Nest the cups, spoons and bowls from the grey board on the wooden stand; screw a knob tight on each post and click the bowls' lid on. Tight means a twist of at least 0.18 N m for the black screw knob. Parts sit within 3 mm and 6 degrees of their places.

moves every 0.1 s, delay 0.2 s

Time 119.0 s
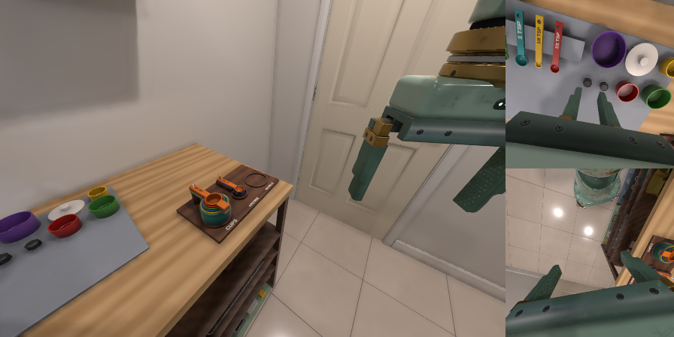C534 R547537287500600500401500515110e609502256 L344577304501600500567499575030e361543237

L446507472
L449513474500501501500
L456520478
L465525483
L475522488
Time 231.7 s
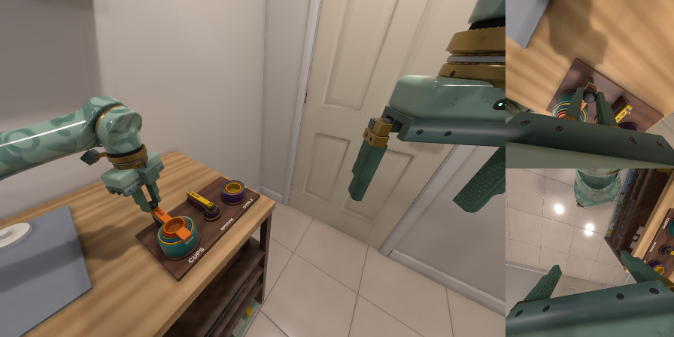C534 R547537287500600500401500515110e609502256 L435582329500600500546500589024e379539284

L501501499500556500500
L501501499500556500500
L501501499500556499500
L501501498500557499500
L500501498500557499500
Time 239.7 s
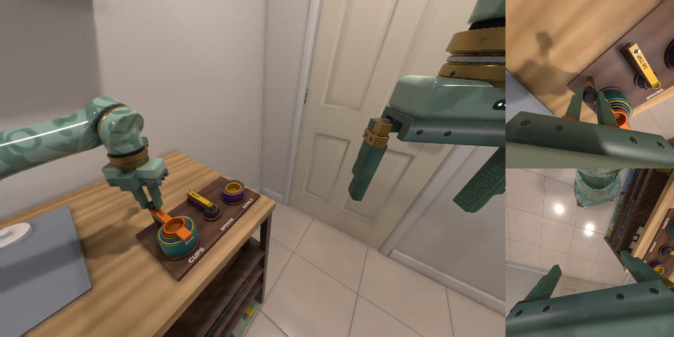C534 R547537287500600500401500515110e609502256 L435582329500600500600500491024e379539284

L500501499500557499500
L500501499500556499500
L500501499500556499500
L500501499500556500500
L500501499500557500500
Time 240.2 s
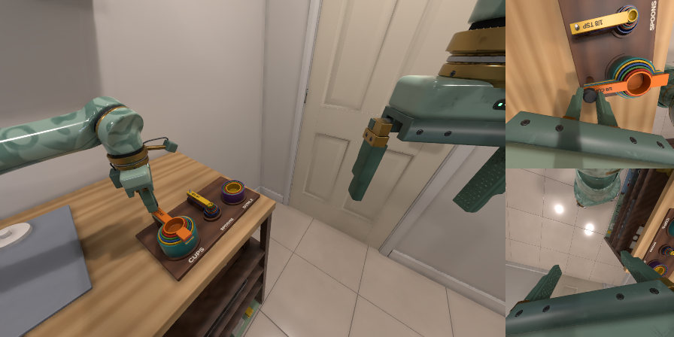C534 R547537287500600500401500515110e609502256 L435583329500600500542500409024e379536283

L500502499500556500500
L500502499500556500500
L500501499499555500500
L500501499499551500500
L500501499500542500500
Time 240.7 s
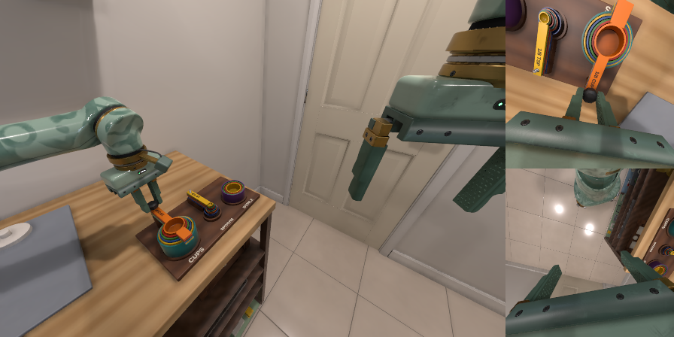C534 R547537287500600500401500515110e609502256 L435583329500600500443500418024e379534283

L500501499500527500500
L500501499500512500500
hold
hold
L500501499500498500515
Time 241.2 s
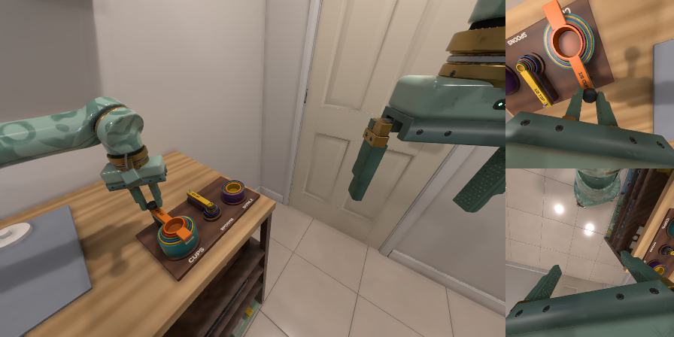C534 R547537287500600500401500515110e609502256 L435583329500600500405500468024e379533282

L500501499500487500514
L500501499499473500500
L500499499500459500500
L500499499500450500500
L500499500500445500500
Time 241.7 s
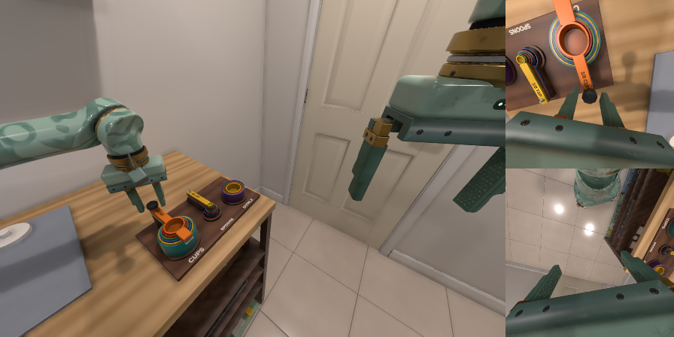C534 R547537287500600500401500515110e609502256 L435583329500600500413500450038e379533282

L500499500500444501500
L500499500500444501500
L500499499500444500500
L500499499500445500500
L500499499500444500500
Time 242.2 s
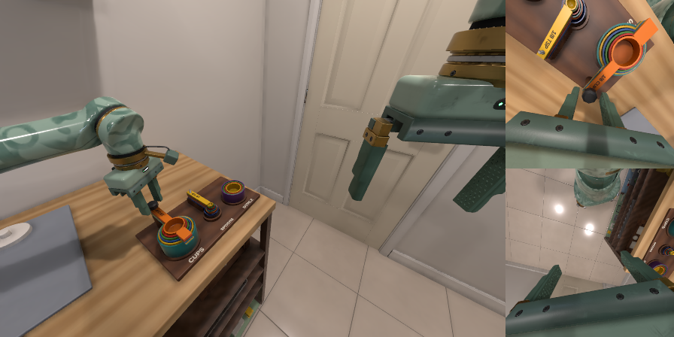C534 R547537287500600500401500515110e609502256 L435583329500600500505500400038e379537283

L500499500500444500500
L500499500500445500500
L500500500500444501500
L500500499500444501500
L500499499500444500500
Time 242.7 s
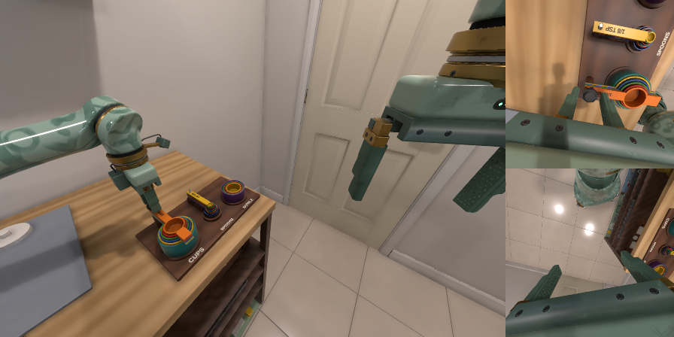C534 R547537287500600500401500515110e609502256 L435582329501600500584499445038e379539284

L500499499500444500500
L500500500500444500500
L500500500500445501500
L500500500500444500500
L500499500500444500500
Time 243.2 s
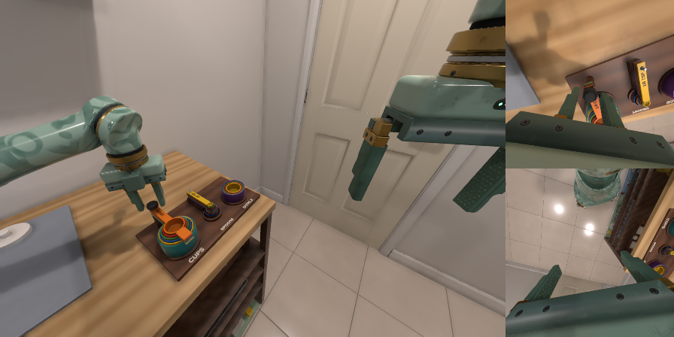C534 R547537287500600500401500515110e609502256 L435582329500600500584500554038e380544285

L500499499500444500500
L500500499500445500500
L500500500500445500500
L500500500499445500500
L500500499499444500500
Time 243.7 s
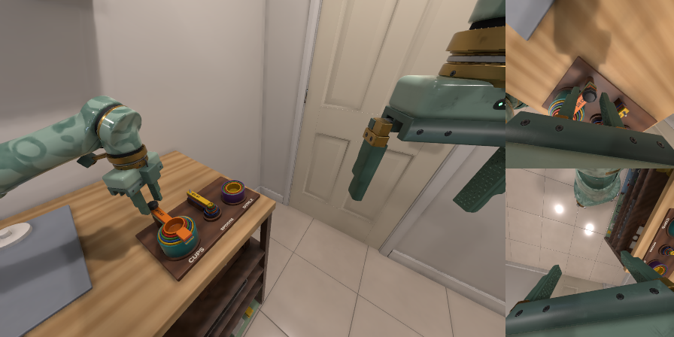C534 R547537287500600500401500515110e609502256 L435582329500600500496500600038e380548285

L500500499500446500500
L500499500500454500500
L500500500500466500500
L500501499500481500500
L500500499500493500462
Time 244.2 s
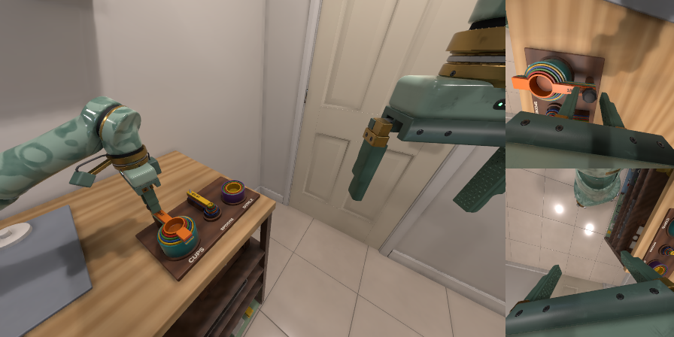C534 R547537287500600500401500515110e609502256 L435582329501600500417500555038e381552286

L500500499500498500500
L500500500500501500500
L500500500500513500500
L500501500500527500500
L500501500500541500500
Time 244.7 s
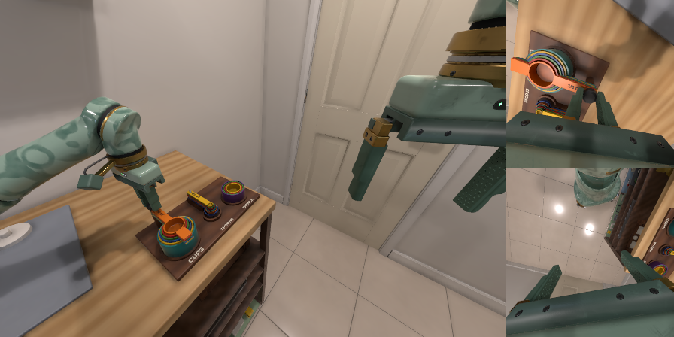C534 R547537287500600500401500515110e609502256 L435583329501600500412501548024e381552286

L500501500500551500500
L500502500500556500500
L500501499500557500500
L500501499500557500500
L501501499500556500500
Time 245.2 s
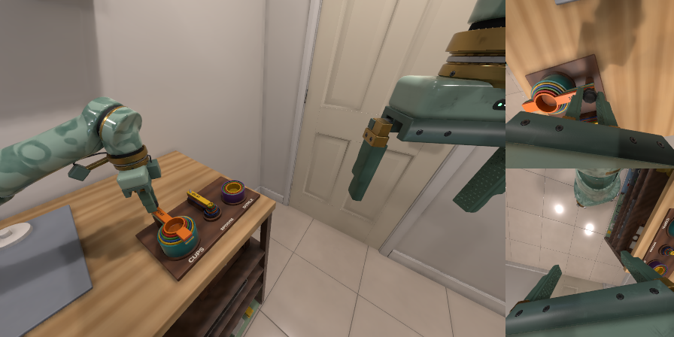C534 R547537287500600500401500515110e609502256 L435583329500600500467500594024e381549286

L501501499501557500500
L501501499500557500500
L500501499500556500500
L500501499500556499500
L500501498500557499500
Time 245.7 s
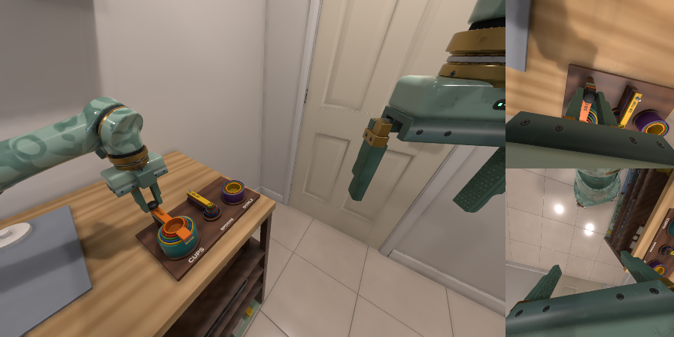C534 R547537287500600500401500515110e609502256 L435583329500600500566500576024e380544285

L500501498500557499500
L500500498500556500500
L500501498500557499500
L500501498500557499500
L500501498500556500500
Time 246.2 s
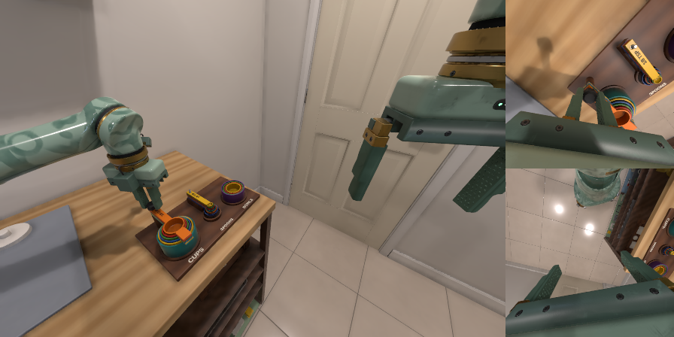C534 R547537287500600500401500515110e609502256 L435583329500600500596500471024e379540284

L500501498500556500500
L500501498499556500500
L500501498499556500500
L500501498500556500500
L500501498500556500500
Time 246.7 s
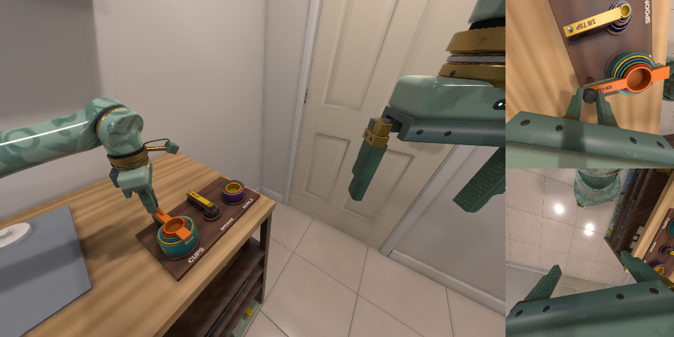C534 R547537287500600500401500515110e609502256 L435583329500600500523500403024e379537283

L500502498499556500500
L500501499499556500500
L500501499500554500500
L500501499500546500500
L500501499499536500500
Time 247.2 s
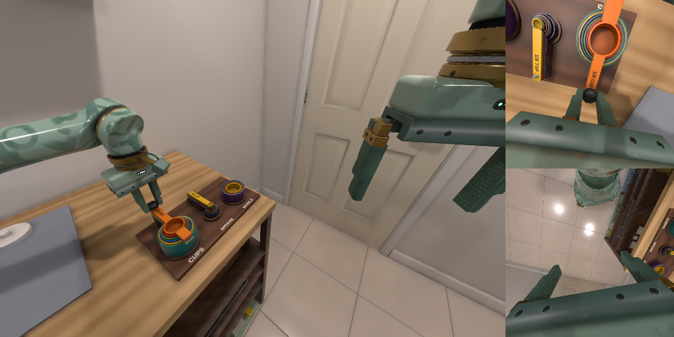C534 R547537287500600500401500515110e609502256 L435583329500600500435500424024e379535283

L500501499499521500500
hold
hold
hold
L500501499500493500515
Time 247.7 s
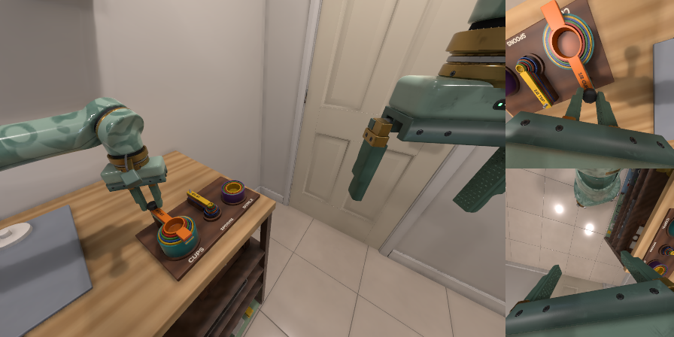C534 R547537287500600500401500515110e609502256 L435583329500600500405500469024e379534283

L500501499500480500514
L500500499500466500500
L500499500500453500500
L500499500500446500500
L500499499500444500500
